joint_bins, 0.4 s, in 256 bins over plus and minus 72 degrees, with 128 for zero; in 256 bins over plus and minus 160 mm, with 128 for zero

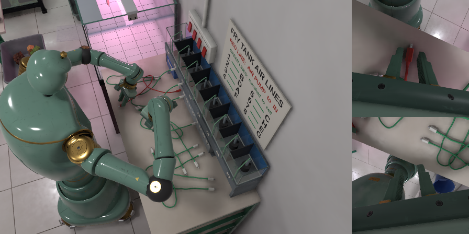R joints 110 69 -83 127 152 -111 82, 355 -242 255, -8 26 -96, 24 -93 -27, 26. L joints 68 22 -75 93 138 -135 -64, 377 88 34, -46 5 -89, 10 100 0, 26. Torso joints 317. Base. Camera 46 -800 1351, 33 41 -85, 80 -60 2

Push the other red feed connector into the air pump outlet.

128 128 128 128 128 128 128 61 124 128 130 127 123 129 124 61 128 128 128 128
